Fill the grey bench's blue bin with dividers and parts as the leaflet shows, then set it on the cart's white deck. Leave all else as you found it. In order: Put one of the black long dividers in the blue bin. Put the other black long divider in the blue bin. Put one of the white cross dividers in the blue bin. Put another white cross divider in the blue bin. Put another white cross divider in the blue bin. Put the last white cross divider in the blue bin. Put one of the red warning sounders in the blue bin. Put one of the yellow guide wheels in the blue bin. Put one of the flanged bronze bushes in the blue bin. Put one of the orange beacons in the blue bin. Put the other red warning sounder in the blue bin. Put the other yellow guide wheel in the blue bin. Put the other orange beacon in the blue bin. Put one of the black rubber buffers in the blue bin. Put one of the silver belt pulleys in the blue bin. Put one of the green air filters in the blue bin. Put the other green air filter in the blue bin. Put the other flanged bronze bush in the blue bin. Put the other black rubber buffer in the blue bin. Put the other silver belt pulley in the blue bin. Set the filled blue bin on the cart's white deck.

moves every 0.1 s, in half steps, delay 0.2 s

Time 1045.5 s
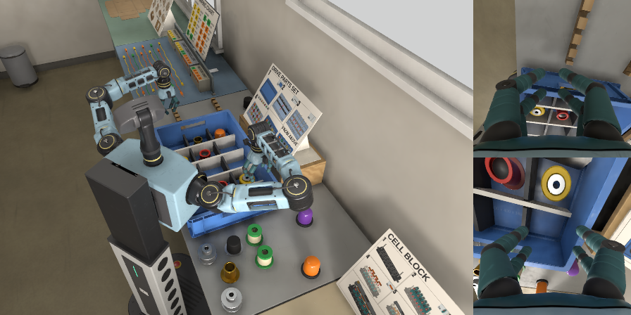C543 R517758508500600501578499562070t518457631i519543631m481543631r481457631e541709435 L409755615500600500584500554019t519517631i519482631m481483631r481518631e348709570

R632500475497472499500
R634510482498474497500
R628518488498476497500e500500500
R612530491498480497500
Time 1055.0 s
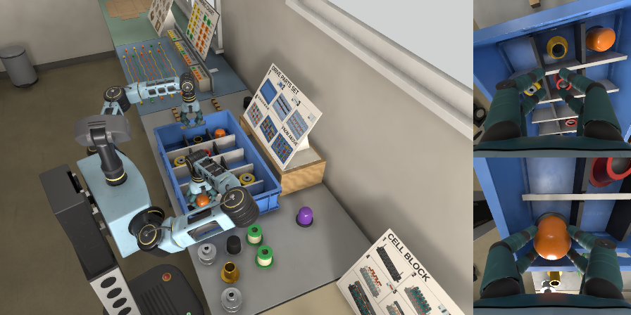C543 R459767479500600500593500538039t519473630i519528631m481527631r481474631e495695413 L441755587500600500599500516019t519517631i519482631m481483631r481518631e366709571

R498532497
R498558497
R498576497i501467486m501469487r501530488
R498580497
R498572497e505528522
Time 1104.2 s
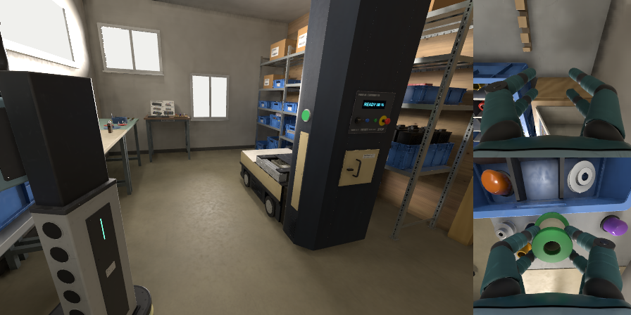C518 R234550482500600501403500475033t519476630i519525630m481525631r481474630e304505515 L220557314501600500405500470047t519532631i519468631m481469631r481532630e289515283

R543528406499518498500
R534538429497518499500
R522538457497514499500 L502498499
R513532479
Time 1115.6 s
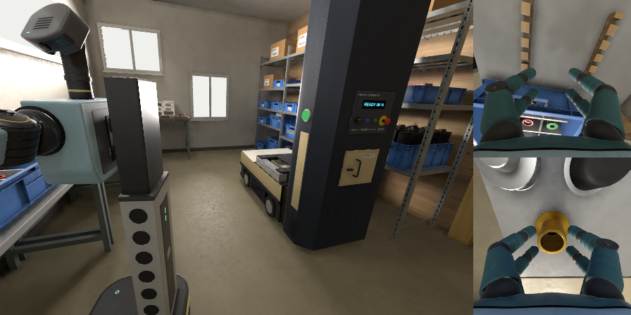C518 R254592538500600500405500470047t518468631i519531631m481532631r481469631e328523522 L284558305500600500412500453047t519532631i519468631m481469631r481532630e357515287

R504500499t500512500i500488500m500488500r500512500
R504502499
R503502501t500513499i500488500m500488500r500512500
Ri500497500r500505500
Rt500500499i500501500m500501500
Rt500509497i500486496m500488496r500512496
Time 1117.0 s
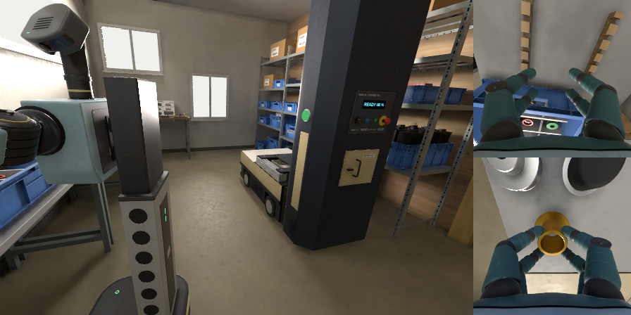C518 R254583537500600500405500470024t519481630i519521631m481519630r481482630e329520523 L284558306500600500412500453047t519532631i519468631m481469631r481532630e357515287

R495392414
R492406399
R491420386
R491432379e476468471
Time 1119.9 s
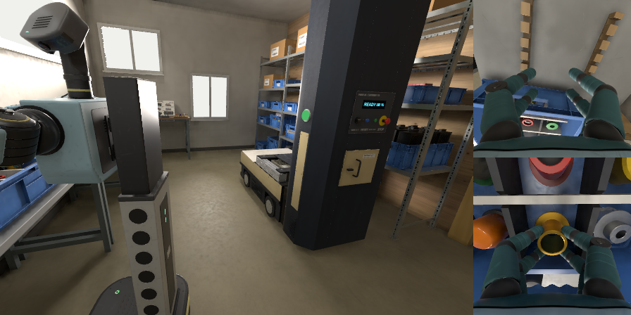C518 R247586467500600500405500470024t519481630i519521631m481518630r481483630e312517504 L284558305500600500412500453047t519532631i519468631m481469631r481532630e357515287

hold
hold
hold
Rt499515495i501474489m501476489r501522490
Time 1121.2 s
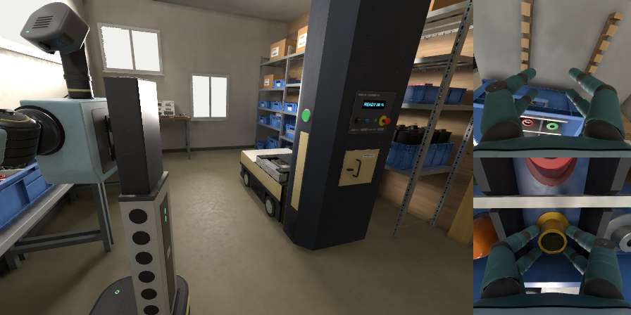C518 R247591467500600500405500470042t519471630i519529631m481528631r481472631e312518503 L284558305500600500412500453047t519532631i519468631m481469631r481532630e357515287

R504468502
R503436505
R501408509
R502390521
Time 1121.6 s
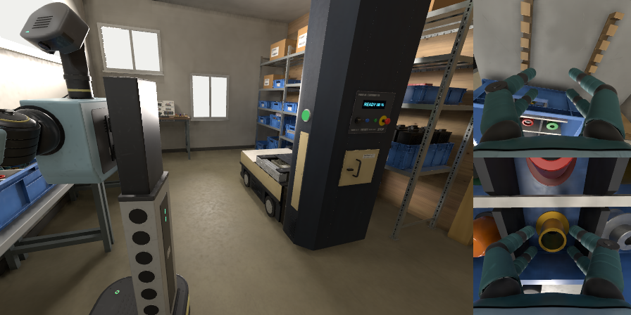C518 R247587467500600500405500470053t519465630i519534631m481534631r481465631e313516504 L284558305500600500412500453047t519532631i519468631m481469631r481532630e357515287

R503384537e516458509
R504394563
R504412589
R504442610
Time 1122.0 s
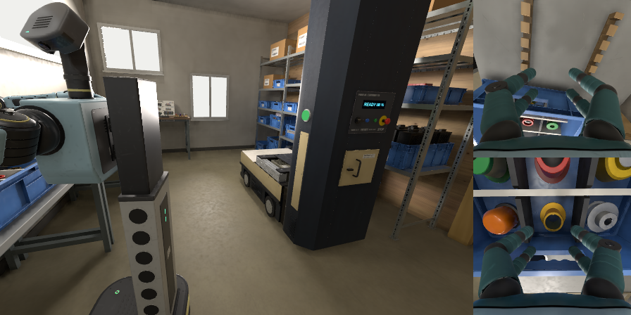C518 R247571470500600500405500470054t519465630i519535631m481536631r481464631e315511506 L284558305500600500412500453047t519532631i519468631m481469631r481532630e357515287

R504472625
R505500629e527508533
R505524626
R504556610
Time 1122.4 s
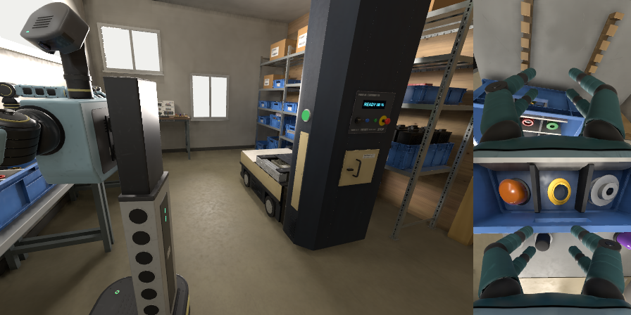C518 R247559490500600499405500470054t519465630i519535631m481536631r481464631e322509514 L284558305500600500412500453047t519532631i519468631m481469631r481532630e357515287

R504580589
R503592558
R503586534
R504566514
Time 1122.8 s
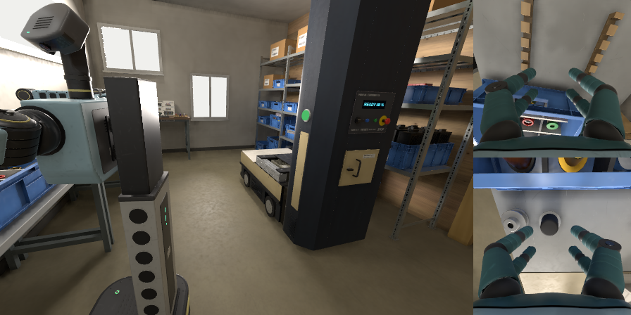C518 R248569508500600499405500470054t519465630i519535631m481536631r481464631e324514518 L284558305500600500412500453047t519532631i519468631m481469631r481532630e357515287

R503544505
R503522501
R503508501
hold
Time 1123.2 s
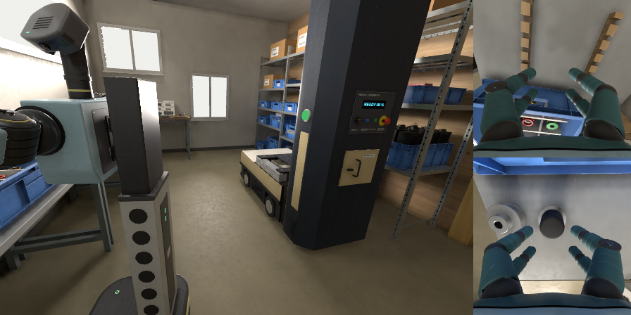C518 R248581511500600500405500470054t519465630i519535631m481536631r481464631e324518518 L284558305500600500412500453047t519532631i519468631m481469631r481532630e357515287

hold
hold
R502510499
R502524499
R503540498e494506494
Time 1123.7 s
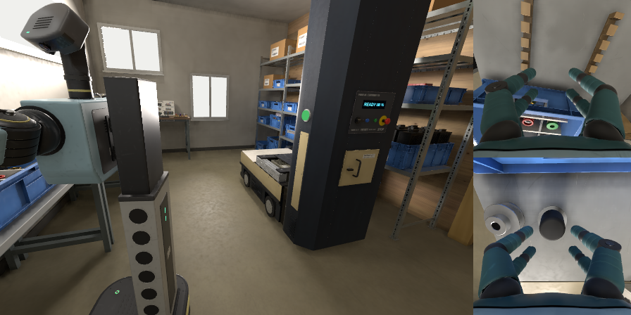C518 R248581511500600500405500470054t519465630i519535631m481536631r481464631e324518518 L284558305500600500412500453047t519532631i519468631m481469631r481532630e357515287

R504550499
R504544499
R504534499
hold
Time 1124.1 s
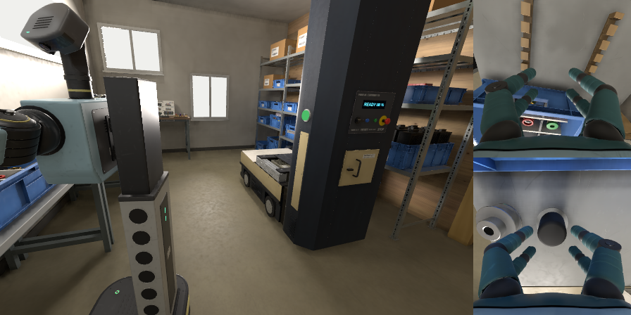C518 R248587511500600500405500470054t519465630i519535631m481536631r481464631e323519518 L284558305500600500412500453047t519532631i519468631m481469631r481532630e357515287

hold
hold
hold
R503502501t500512500i500488500m500488500r500512500
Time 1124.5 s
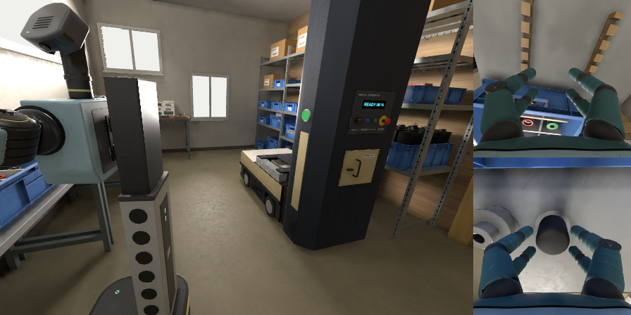C518 R248592511500600500405500470054t519465630i519535631m481536631r481464631e323521518 L284558305500600500412500453047t519532631i519468631m481469631r481532630e357515287

R502504499
Rt500512500i500488500m500488500r500512500
Rt500501500i500498499m500499500r500501500
R503500501t500507498i500487496m500490497r500509497
Rt500514495i500475491m500478492r500521493
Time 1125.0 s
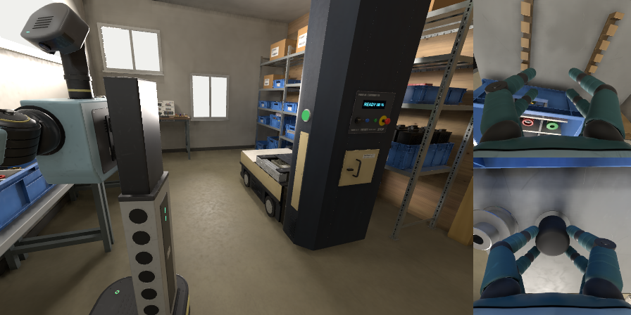C518 R248592511500600500405500470039t519473631i519529631m481527631r481474631e323521518 L284558305500600500412500453047t519532631i519468631m481469631r481532630e357515287

Rr500521493
R503496501t500514496
R503484501t500516495i500474491m500476492r500522492
R503464501t500514496i500476492m500478493r500520493
R502428499t500515495i500474491m500477492r500522492
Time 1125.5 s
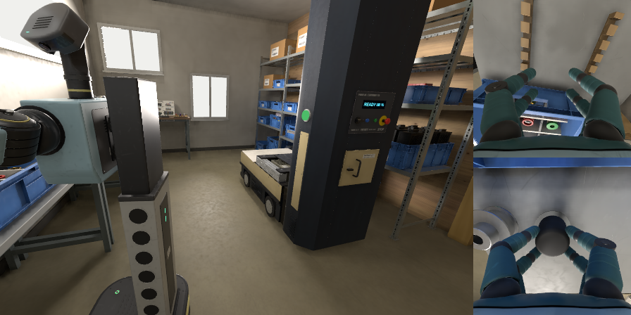C518 R248592511500600500405500470035t519475630i519527630m481525630r481476630e323521518 L284558305500600500412500453047t519532631i519468631m481469631r481532630e357515287

R502396499t499518494i500471489m500474490r500525490
R506374494t499520493i500468487m500471488r500528488
R510366486e504456495
R518370466e506454494
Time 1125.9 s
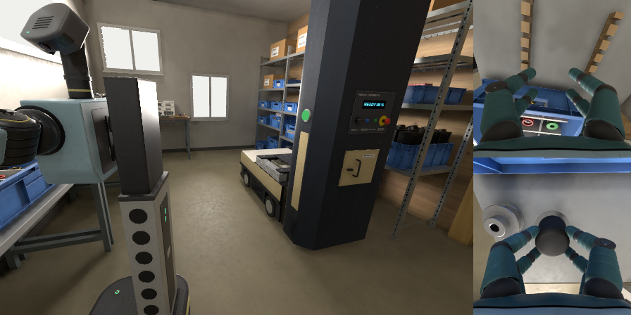C518 R248580511500600500405500470035t519475630i519526630m481525630r481476630e324518519 L284558305500600500412500453047t519532631i519468631m481469631r481532630e357515287

R530380444e509456496
R544404418e512464499
R553428399e513472501
R561458387e510480501
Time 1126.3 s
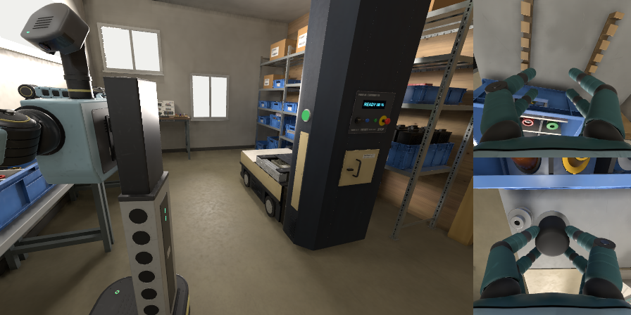C518 R252556502499600500405500470035t519475630i519526630m481524630r481476630e328509519 L284558305500600500412500453047t519532631i519468631m481469631r481532630e357515287

R564478380e503486498
R566498376e498488494
R565510377e489490488
R565520377e483490482
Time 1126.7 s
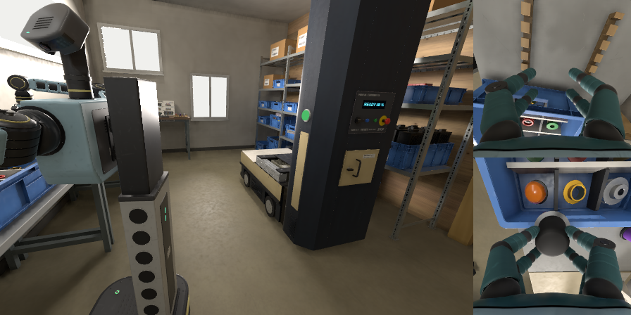C518 R263552482499600501405500470035t519475630i519526630m481524630r481476630e329506520 L284558305500600500412500453047t519532631i519468631m481469631r481532630e357515287

R565526377e477492477
R566528379e472488468
R566528379e467488462
R566528379e463484452
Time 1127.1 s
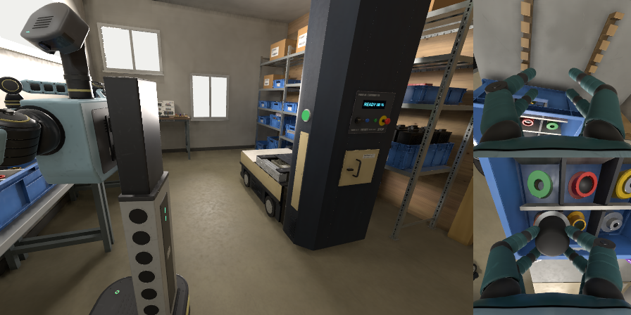C518 R273556460499600501405500470035t519475630i519526630m481524630r481476630e326504516 L284558305500600500412500453047t519532631i519468631m481469631r481532630e357515287

R566530379e459484443
R566530379e457484435
R565530382e457486428
R558532396e460492430
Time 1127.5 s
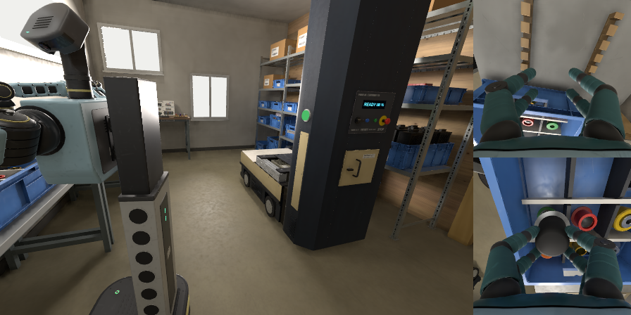C518 R284561439500600501405500470035t519475630i519526630m481524630r481476630e319501507 L284558305500600500412500453047t519532631i519468631m481469631r481532630e357515287

R549536414e468498437
R534534446
R520530472
R511518491
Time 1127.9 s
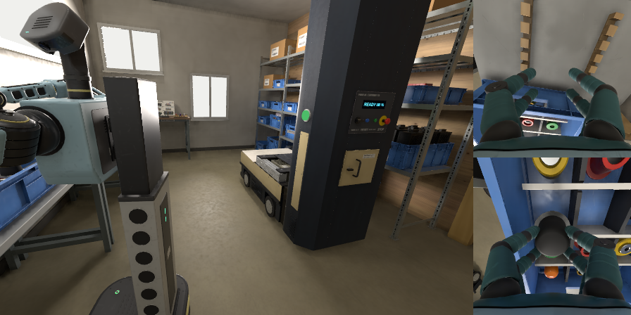C518 R292567424500600501405500470035t519475630i519526630m481524630r481476630e314500497 L284558305500600500412500453047t519532631i519468631m481469631r481532630e357515287

hold
R503500501
hold
hold
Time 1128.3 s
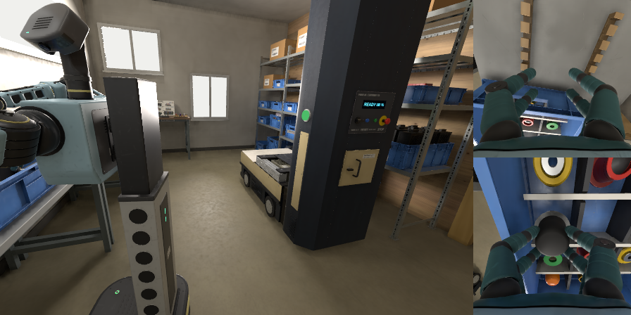C518 R293570422500600500405500470035t519475630i519526630m481524630r481476630e312501495 L284558305500600500412500453047t519532631i519468631m481469631r481532630e357515287

R501514502
R499532503
R501558502
R501574502
R501578502
